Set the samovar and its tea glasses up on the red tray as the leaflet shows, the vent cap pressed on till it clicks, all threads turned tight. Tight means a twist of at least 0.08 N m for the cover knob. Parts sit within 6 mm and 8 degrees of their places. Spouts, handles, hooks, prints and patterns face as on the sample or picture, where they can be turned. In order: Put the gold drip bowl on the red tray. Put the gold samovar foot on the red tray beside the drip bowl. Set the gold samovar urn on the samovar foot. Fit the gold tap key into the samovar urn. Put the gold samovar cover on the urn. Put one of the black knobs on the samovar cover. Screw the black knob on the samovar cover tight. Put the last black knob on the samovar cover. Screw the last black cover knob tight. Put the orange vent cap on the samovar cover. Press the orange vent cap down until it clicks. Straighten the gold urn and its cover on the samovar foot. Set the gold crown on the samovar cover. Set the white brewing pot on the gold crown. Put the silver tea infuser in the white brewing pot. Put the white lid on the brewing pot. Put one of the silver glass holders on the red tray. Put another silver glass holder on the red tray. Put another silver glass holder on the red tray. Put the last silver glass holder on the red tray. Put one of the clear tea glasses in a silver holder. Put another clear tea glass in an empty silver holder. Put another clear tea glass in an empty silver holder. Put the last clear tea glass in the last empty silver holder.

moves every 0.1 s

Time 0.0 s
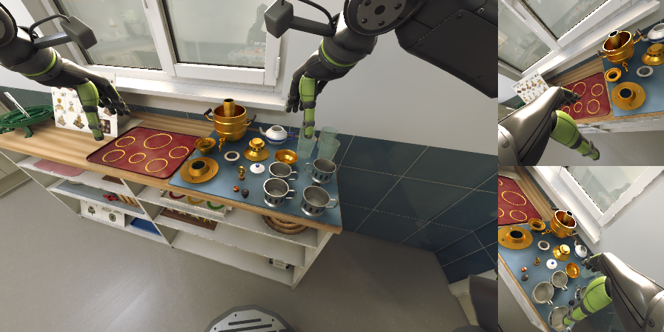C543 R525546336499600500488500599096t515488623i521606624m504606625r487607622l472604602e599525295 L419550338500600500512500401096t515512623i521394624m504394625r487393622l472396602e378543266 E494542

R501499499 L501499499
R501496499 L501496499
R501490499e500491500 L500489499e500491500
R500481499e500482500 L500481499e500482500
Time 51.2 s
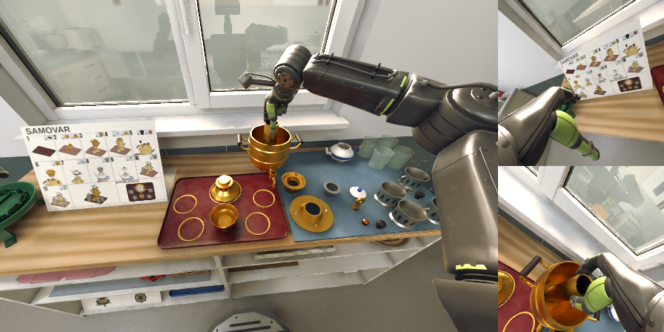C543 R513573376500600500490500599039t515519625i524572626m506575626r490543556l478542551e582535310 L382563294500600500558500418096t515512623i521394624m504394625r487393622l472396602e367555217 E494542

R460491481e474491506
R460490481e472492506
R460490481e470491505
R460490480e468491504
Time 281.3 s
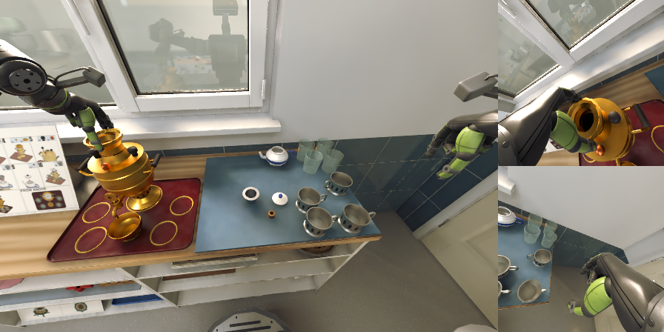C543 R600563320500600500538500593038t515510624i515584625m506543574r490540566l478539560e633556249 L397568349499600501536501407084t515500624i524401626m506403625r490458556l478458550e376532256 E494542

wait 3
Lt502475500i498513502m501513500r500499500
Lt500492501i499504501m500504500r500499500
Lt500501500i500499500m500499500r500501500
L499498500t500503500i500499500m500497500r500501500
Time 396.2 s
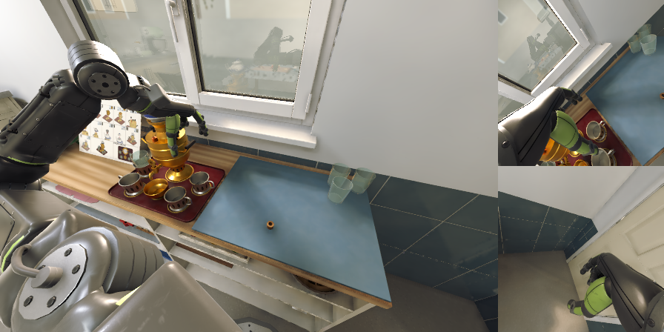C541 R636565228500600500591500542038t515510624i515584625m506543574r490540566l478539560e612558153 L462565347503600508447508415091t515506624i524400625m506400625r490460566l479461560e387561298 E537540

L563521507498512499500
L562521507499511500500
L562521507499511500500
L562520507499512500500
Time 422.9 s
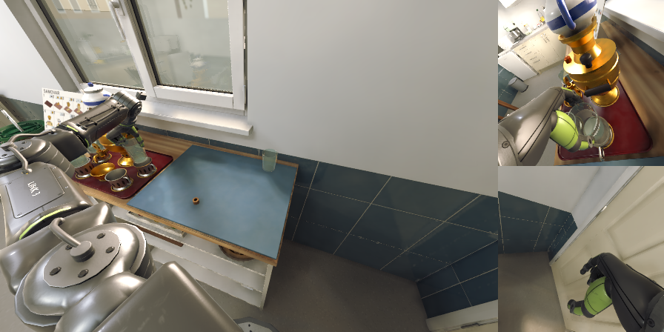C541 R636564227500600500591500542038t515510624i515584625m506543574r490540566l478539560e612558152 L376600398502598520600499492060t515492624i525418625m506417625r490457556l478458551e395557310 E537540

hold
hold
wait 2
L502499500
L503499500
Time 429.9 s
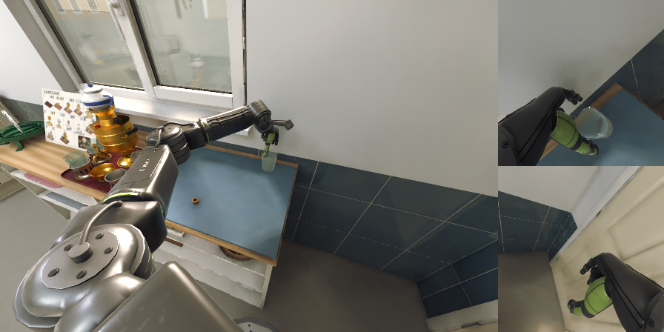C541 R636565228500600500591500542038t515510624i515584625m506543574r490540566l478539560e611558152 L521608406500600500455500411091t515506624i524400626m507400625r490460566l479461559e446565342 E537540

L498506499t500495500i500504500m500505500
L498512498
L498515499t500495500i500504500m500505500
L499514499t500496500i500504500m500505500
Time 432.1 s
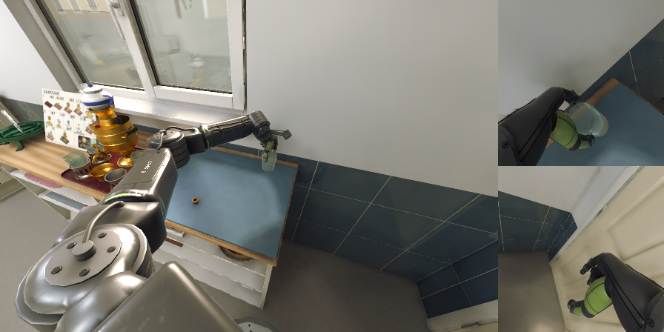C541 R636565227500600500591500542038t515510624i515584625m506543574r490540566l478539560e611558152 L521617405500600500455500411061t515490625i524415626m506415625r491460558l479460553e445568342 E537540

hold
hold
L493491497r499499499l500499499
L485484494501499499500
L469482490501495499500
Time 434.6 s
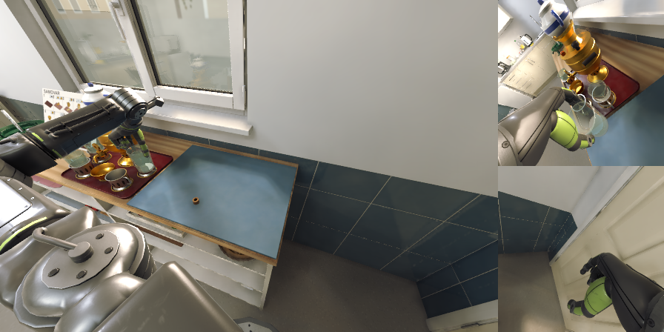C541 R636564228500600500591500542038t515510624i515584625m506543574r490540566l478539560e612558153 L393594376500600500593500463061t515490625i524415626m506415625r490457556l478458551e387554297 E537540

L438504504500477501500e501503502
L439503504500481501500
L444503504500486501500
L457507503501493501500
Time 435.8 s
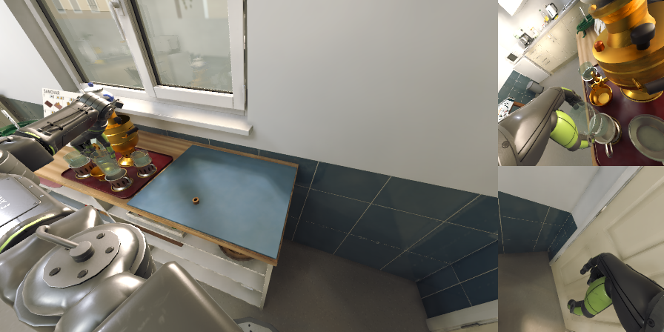C541 R636564228500600500591500542038t515510624i515584625m506543574r490540566l478539560e612558153 L359600378500600500600500493061t515490625i524415626m506415625r490457556l478458551e388555299 E537540

L504499501
hold
hold
hold
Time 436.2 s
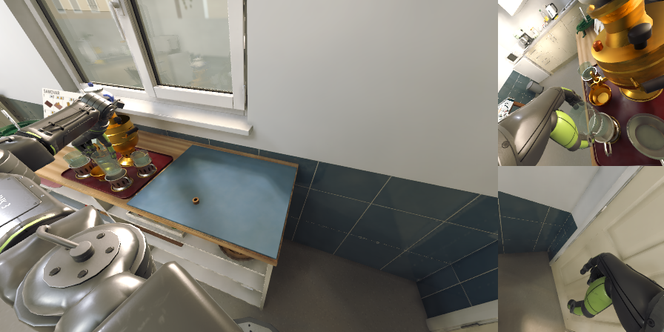C541 R636564228500600500591500542038t515510624i515584625m506543574r490540566l478539560e612558153 L360600378500600500600500493061t515490625i524415626m506415625r490457556l478458551e388555299 E537540

L502501499
L502505499
L501510499500499499500
L501513499
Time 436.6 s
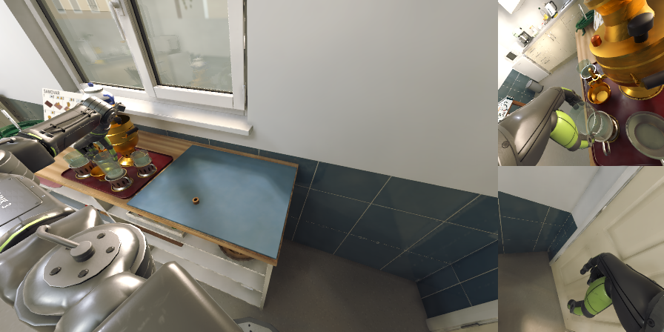C541 R636564228500600500591500542038t515510624i515584625m506543574r490540566l478539560e612558153 L360603378501600500600499493061t515490625i524415626m506415625r490457556l478458551e388555299 E537540

L501514500
L501514500
L501514500
L501514500
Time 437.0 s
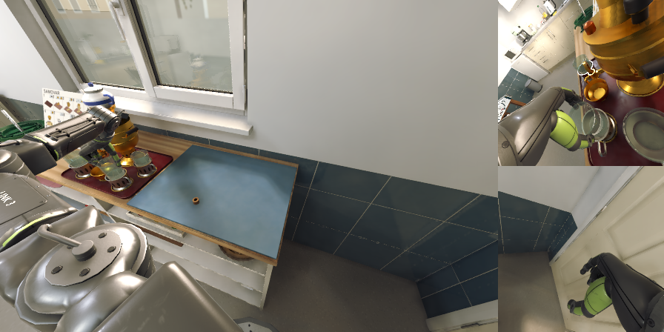C541 R636564228500600500591500542038t515510624i515584625m506543574r490540566l478539560e612558153 L360610378501600500600499493061t515490625i524415626m506415625r490457556l478458551e388555299 E537540

L501513499
L501511499
L501507500
L501504500
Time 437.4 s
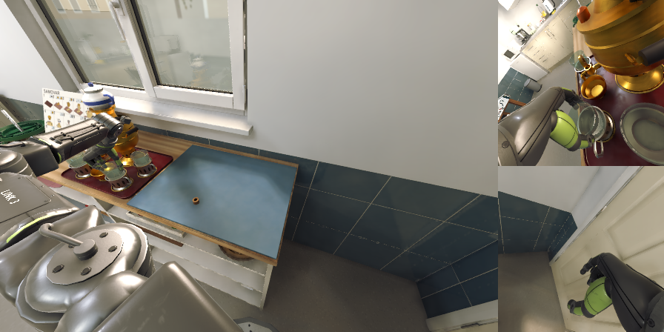C541 R636564228500600500591500542038t515510624i515584625m506543574r490540566l478539560e612558153 L360615378501600500600499493061t515490625i524415626m506415625r490457556l478458551e388555300 E537540

hold
L502499500
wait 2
Lt501478497i498512499m501512498
L501498500t500492500i499504500m500504500
Lt500501500i500499500m500499500
L501497500t500503500i500497500m500497500
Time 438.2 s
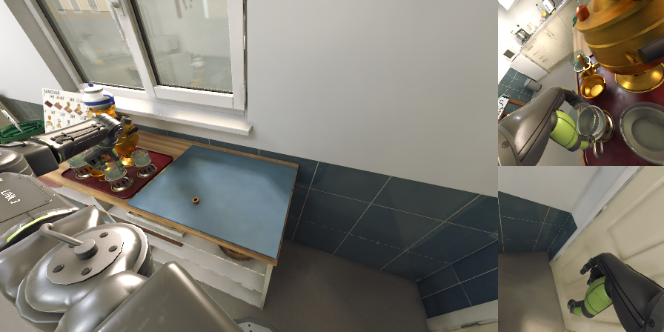C541 R636564228500600500591500542038t515510624i515584625m506543574r490540566l478539560e612558153 L360616378501600500600499493063t515492625i523414626m506414625r490457556l478458551e388555300 E537540

L501494501t500504500i500495500m500495500
L499488501501501500500t500512500i500489500m500489500r500502504l501502502
L494479498t500509500i500493500m500493500r500501504l501503503
L487470493500500500500t500505500r500502507l500502505
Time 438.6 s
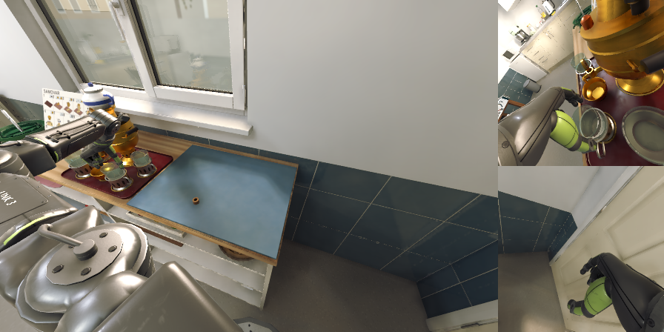C541 R636564228500600500591500542038t515510624i515584625m506543574r490540566l478539560e612558153 L359611377501600501600499493083t515502625i523404626m506404626r490459559l479460553e388555298 E537540

L475464487t500499500e494501489
L464462483r500500503l500500503e494501488
L459462481r500500502e495498490
L461464481r500500502l501500502e497494493
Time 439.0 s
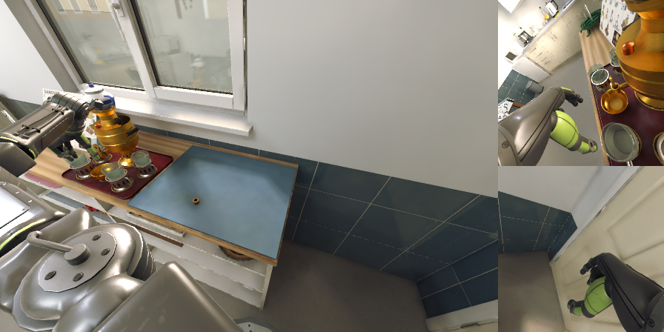C541 R636565228500600500591500542038t515510624i515584625m506543574r490540566l478539560e612558152 L345596371502600501600499493082t515501625i523404626m506404625r490459564l478461557e386555294 E537540

L469470485r500500502
L479478489l500500502
L490488495r500500501l500500501
L497495499
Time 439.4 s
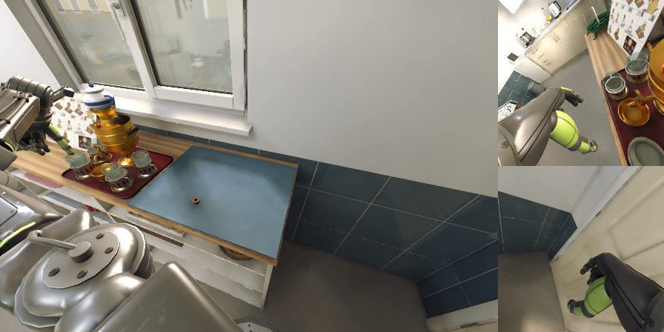C541 R636565228500600500591500542038t515510624i515584625m506543574r490540566l478539560e612558153 L334586365502600501600498493082t515501625i523404626m506404625r490459566l478461559e385553293 E537540

hold
hold
hold
hold
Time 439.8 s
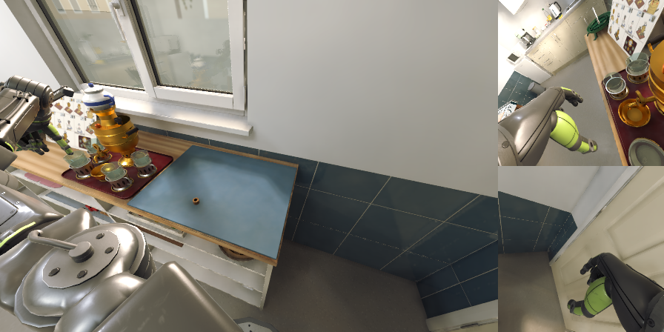C541 R636565228500600500591500542038t515510624i515584625m506543574r490540566l478539560e612558153 L334586366501600501600499493082t515501625i523404626m506404625r490460566l479461559e385553293 E537540

hold
hold
hold
hold
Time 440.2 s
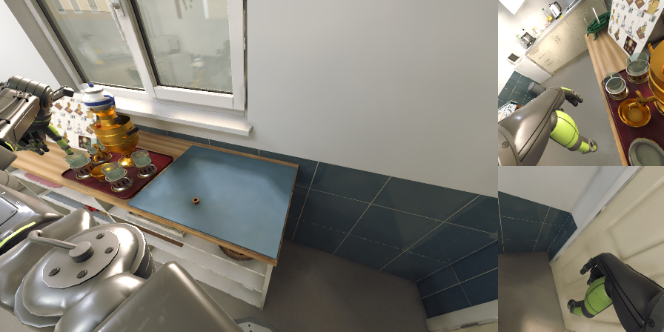C541 R636565228500600500591500542038t515510624i515584625m506543574r490540566l478539560e612558153 L334586366501600501600499493082t515501625i523404626m506404625r490460566l479461559e385553293 E537540

done
